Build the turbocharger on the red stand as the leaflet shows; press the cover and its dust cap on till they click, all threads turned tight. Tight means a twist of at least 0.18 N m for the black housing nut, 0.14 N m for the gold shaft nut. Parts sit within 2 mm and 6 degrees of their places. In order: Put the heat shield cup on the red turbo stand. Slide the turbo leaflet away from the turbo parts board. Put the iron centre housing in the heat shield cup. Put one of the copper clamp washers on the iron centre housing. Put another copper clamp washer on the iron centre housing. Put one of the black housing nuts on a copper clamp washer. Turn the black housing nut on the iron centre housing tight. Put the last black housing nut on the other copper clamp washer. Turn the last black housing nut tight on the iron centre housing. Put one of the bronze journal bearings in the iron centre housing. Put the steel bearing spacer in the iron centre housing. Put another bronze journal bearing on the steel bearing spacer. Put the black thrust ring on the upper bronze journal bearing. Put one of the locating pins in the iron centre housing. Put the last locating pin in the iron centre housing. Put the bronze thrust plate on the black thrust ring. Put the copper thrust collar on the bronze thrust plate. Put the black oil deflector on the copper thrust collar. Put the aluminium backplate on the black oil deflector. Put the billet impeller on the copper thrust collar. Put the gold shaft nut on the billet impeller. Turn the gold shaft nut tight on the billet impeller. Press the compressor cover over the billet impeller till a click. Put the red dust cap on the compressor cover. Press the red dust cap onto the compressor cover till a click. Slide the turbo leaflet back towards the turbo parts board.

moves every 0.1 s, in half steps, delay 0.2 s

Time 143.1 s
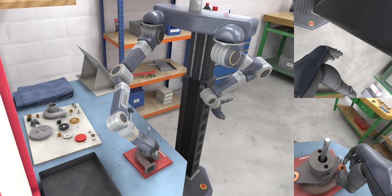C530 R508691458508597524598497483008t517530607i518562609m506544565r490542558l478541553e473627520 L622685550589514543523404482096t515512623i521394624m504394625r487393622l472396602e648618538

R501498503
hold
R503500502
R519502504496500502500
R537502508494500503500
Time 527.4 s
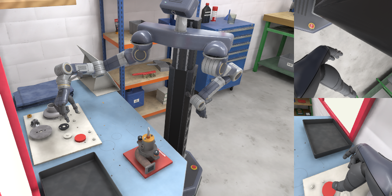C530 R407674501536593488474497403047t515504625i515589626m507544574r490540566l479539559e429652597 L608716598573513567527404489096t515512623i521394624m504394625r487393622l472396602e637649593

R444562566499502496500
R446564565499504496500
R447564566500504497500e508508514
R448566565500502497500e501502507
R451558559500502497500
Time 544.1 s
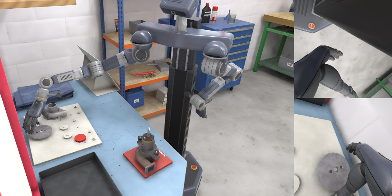C530 R360702515497600499471499404096t515475616i521619617m504620617r488619614l472616593e427649589 L608716598573513567527404489096t515512623i521394624m504394625r487393622l472396602e637649593

hold
hold
R503496500
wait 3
R501514499i500499500m500499500r500499500l500499501
R503532497
R504534496e503506492
R503528497501500501500
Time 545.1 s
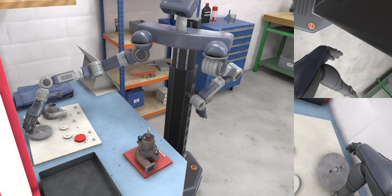C530 R360705515497600499471499404096t515475616i521618617m504619617r488619614l472616593e427651588 L608716598573514567527404489096t515512623i521394624m504394625r487393622l472396602e637649593

R503520497
R504516499
R503510500
R501506501
hold
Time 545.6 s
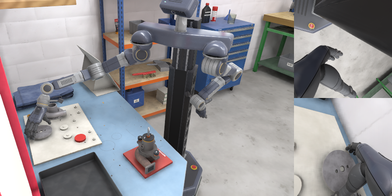C530 R360712514496600500471499404096t515475616i521618617m504619617r488618614l472615594e428652586 L608716598573513567527404489096t515512623i521394624m504394625r487393622l472396602e637649593

hold
hold
Rt500507504i500492505m500492505r500493505l500495504
Rt500507505i500498502m500501500r500495504
Rt501506503i500498501m500499500
Rt501501500i500495503m500496503r500496503l500495503
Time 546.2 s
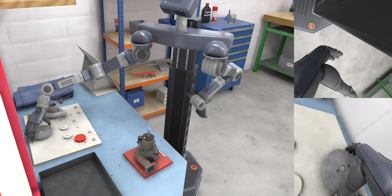C530 R360712514496600500471499404096t515480619i521614620m504615620r488614617l472612597e428652586 L608716598573513567527404489096t515512623i521394624m504394625r487393622l472396602e637649593

Rt501500500m500496503r499495503l500496503
Rm500496503
Rt500501501i500500499m500495503r500498501
Rt500503501i500496501m500499500r500496501l500496502
Rt500509503i500493503m500498500
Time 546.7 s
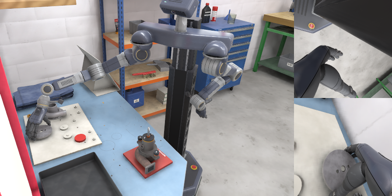C530 R360712514496600500471499404096t515481620i521612621m504611623r487609621l472607601e428652586 L608716598573513567527404489096t515512623i521394624m504394625r487393622l472396602e637649593

Rt500514503i500490504m500498499
Rt500515504i500489504m500496501
Rt499513503r500496501
Ri499487504m500495501
Ri499488504
Rt499511502r501496501
Rt499509502i500498501m500493501r499507498
Rr498507498
Rt499508502r498507498
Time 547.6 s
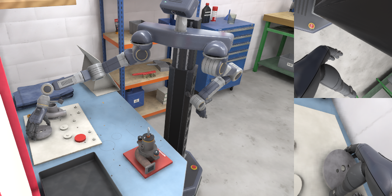C530 R360712514496600500471499404096t516485621i521612621m504611622r487607621l472603602e428652586 L608716598573513566527404489096t515512623i521394624m504394625r487393622l472396602e637649593

Ri500495502r499507497
Rt499507501r500507497
Rr500506497
Ri500496502
hold
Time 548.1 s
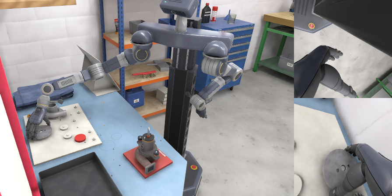C530 R360712514496600500471499404096t516486621i521614621m503612622r485619617l472603602e428652586 L608716598573513567527404489096t515512623i521394624m504394625r487393622l472396602e637649593

hold
hold
hold
R503496500
hold
R501492499
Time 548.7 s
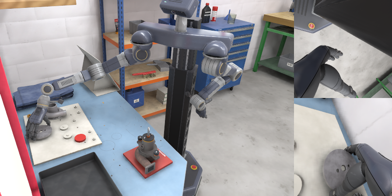C530 R360712514496600500471499404096t516485621i521614621m503611622r485621616l472603602e428652586 L608716598573513567527404489096t515512623i521394624m504394625r487393622l472396602e637649593

R501482499
R504470499
R516448496
R534432493
R564440484500498500500e501498545
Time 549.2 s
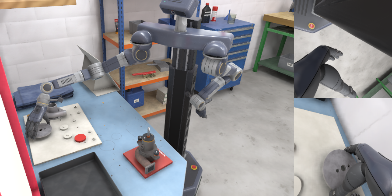C530 R361706513496600500471499404096t516485621i521613621m503611622r485621616l472603602e427651588 L608716597573513567527404489096t515512623i521394624m504394625r487393622l472396602e637649593

R588460477500496500500e508508544
R598470473e512512536
R600468472499496499500e509510527
R600470472e508508520
R598470473500498500500e505504511
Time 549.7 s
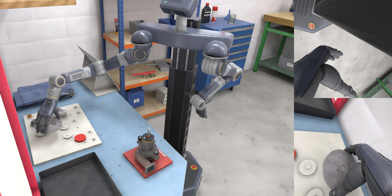C530 R384695507496600500473499404096t516485621i521613621m503611622r485621616l472603602e429653599 L608716598573513566527404489096t515512623i521394624m504394625r487393622l472396602e637649593

R600468472500496500500e501502504
R600468472e500502497
R598468473500496500500e498500489
R598470473e495496483
R598470473e494496476
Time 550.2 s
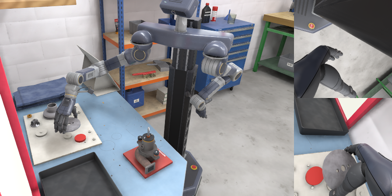C530 R411687500496600500476499403096t516485621i521613621m503611622r485621616l472603602e430653600 L608716598573513567527404489096t515512623i521394624m504394625r487393622l472396602e637649593

R600468472500496497500e493494469
R598470473e491492459
R597470472500496500500e490490452
R597470472e492488445
R598470473500498500500e493486438
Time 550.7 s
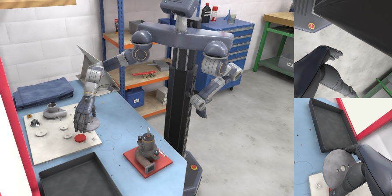C530 R438679492496600500479499402096t516485621i521613621m503611622r485621616l472603602e428652590 L608716598573513566527404489096t515512623i521394624m504394625r487393622l472396602e637649593

R598470473500496500500e497484429
R598468473e501484422
R597468475500496500500e507480417
R597470475e511474413
R596470473500498500500e520476410
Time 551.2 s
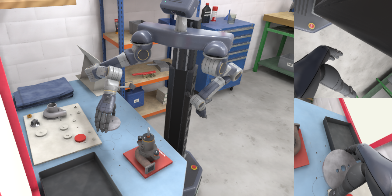C530 R465672484496600500482499402096t516485621i521613621m503611622r485621616l472603602e428647570 L608716597573513566527404489096t515512623i521394624m504394625r487393622l472396602e637649593

R596470473500496500500e528476410
R588474477e531476419
R571478482499498499500e530480436
R541486491
R513494499
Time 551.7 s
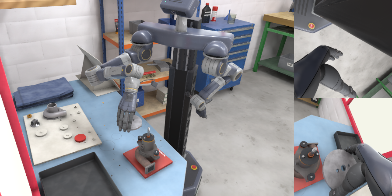C530 R489665477496600500484499401096t516485621i521613621m503611622r485621616l472603602e435641547 L608716597573513566527404489096t515512623i521394624m504394625r487393622l472396602e637649593

hold
hold
hold
hold
hold
R500498503
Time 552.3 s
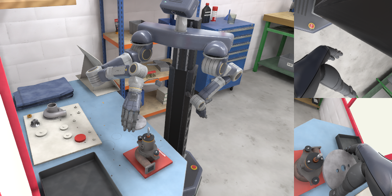C530 R491664477497600499484499401096t516485621i521613621m503611622r485621616l472603602e436640546 L608716597573513567527404489096t515512623i521394624m504394625r487393622l472396602e637649593

hold
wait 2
R523498498500502500500
R544500492501502499500
R558500486500502497500
R566500485499502496500e537492454
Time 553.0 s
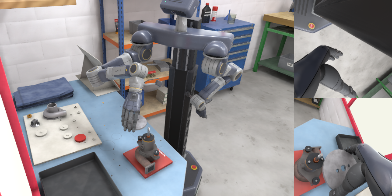C530 R494664476497600500483499401096t516485621i521613621m503611622r485621616l472603602e439640542 L608716598573513567527404489096t515512623i521394624m504394625r487393622l472396602e637649593

R556500489500502497500
R540500493500502497500
R521502496
R506508500
R500514503
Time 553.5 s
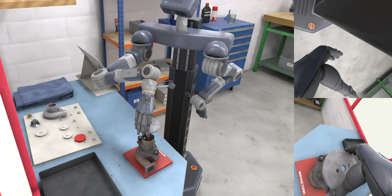C530 R508665473500600500482500402096t516485621i521613621m503611622r485621616l472603602e446640534 L608716597573514567527404489096t515512623i521394624m504394625r487393622l472396602e637649593

R498518504
R500526503
R500534503
R500538503e497516511
R500536503
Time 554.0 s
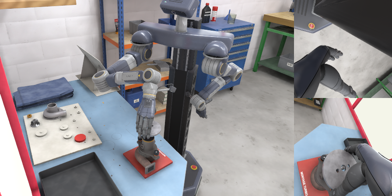C530 R508671473500600500482500402096t516485621i521613621m503611622r485621616l472603602e446644536 L608716597573514567527404489096t515512623i521394624m504394625r487393622l472396602e637649593

R500524503
R501510501
R501506501
R500506503
R500506503
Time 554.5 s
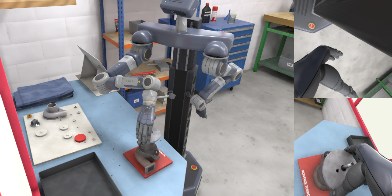C530 R508679473500600500482500402096t516485621i521613621m503611622r485621616l472603602e446647537 L608716597573513567527404489096t515512623i521394624m504394625r487393622l472396602e637649593

R500506503
R500504503
R500502503
hold
R500500503
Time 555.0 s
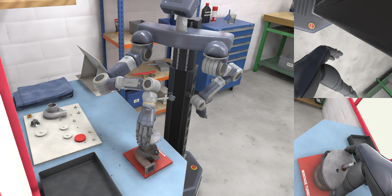C530 R508681473500600500482500402096t516486621i521613621m503611622r485621616l472603602e446648538 L608716597573514567527404489096t515512623i521394624m504394625r487393622l472396602e637649593

hold
hold
hold
hold
hold
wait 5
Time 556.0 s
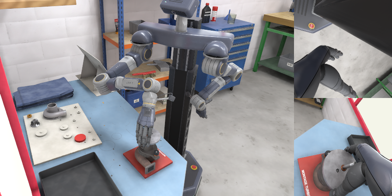C530 R508681473500600500482500402096t516486621i521613621m503611622r485621616l472603602e446648538 L608716597573514567527404489096t515512623i521394624m504394625r487393622l472396602e637649593

Rt499506501i500497501m500494501
Rt500502501i500499501m500498501
Rt500499500i500501500m500501500l500501500
Rt500498499i500502499m500502499r500502498l500502499
Rt500497498i500503498m500503497r500504497l500503498
Rt500496498i500504497m500504497r500505496l500504497
Rt501492496i500508493m500505496r501503497l500509494
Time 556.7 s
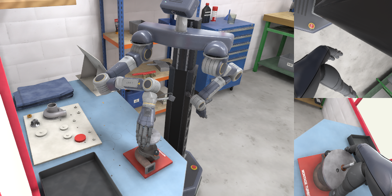C530 R508681473500600500482500402096t516483620i521615620m503614621r485623614l472605601e446648538 L608716597573514567527404489096t515512623i521394624m504394625r487393622l472396602e637649593

Rt499494497r502498499l500509493
Rt497496498i500507494r502496501
R501498501t499498499i500499500m501501500r501496501
R501496501l500503497
R494484503t501499499i500496502r500498501
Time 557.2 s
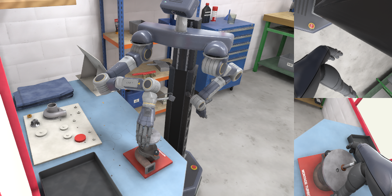C530 R508681473500600500482500402096t514476616i521623614m504619617r487622613l472613596e446648538 L608716597573514567527404489096t515512623i521394624m504394625r487393622l472396602e637649593

R486468505i500498501
R470452509e480476508
R457440513e468468516
R461430514
R475426515
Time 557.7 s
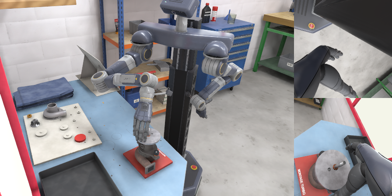C530 R502671474500600500482500402096t515475615i521619616m504619618r487620614l473613596e442643540 L608716597573513567527404489096t515512623i521394624m504394625r487393622l472396602e637649593

R487436512
R493454510
R497474506
hold
hold
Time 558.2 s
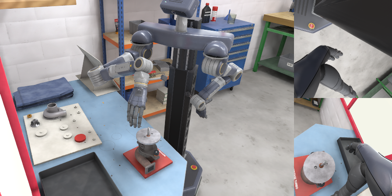C530 R497657477500600500482500402096t515475615i521619616m504619618r487620614l473613596e440637540 L608716597573514567527404489096t515512623i521394624m504394625r487393622l472396602e637649593

hold
Ri500499501l499503498
Rt500502502i501497503m500499501r500493502l499502498
Rt500506505i501492506m501495504r500462504l500484509
Rt500510506i502488507m502490506r502429481l504448509
Rt502510505m502489506r503432457l507428484
Rt500508503m501492504r499461451l506444457
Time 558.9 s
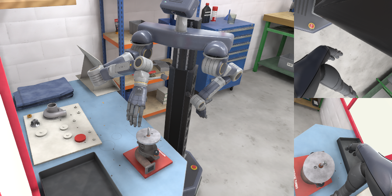C530 R497657477500600500482500402096t515478619i522614620m505616620r488595618l472605600e440636539 L608716597573514567527404489096t515512623i521394624m504394625r487393622l472396602e637649593

Rr500490470l503475461
Rr501499492l501497478
Rr501500498l500501493
Rr501500498
hold
